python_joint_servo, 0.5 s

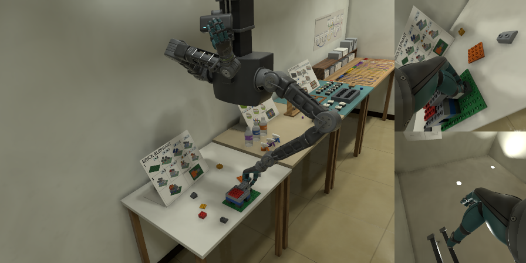R joints 126 -7 -97 93 -25 -96 -31, 396 160 1701, 11 -41 91, 63 73 25, 96, tips 15 -12 123, 21 106 124, 4 106 125, -13 107 122. L joints 12 69 -83 118 12 -13 -12, 209 189 805, 29 0 -96, -2 100 0, 0, tips 14 -44 122, 15 -62 128, 6 -44 75, -10 -40 66. Torso joints 500. Base. Camera 1350 999 1862, -62 -64 -44, -68 73 -11
right.servo_j([2.208, -0.125, -1.697, 1.631, -0.437, -1.679, -0.546])
right.gripper.move(0.096)
right.move_thumb(0.015, -0.012, 0.123)
right.move_index(0.021, 0.106, 0.124)
right.move_middle(0.004, 0.106, 0.125)
right.move_ring(-0.013, 0.107, 0.122)
left.servo_j([0.217, 1.198, -1.452, 2.062, 0.211, -0.224, -0.205])
left.gripper.move(0.000)
left.move_thumb(0.014, -0.044, 0.122)
left.move_index(0.015, -0.062, 0.128)
left.move_middle(0.006, -0.044, 0.075)
left.move_ring(-0.010, -0.040, 0.066)
torso.move(0.500)
base.move(0.000, 0.000, 0.000)

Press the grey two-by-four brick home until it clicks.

left.servo_j([0.321, 1.310, -1.503, 2.243, 0.361, -0.311, -0.269])
left.move_thumb(0.014, -0.038, 0.125)
left.move_index(0.016, -0.057, 0.126)
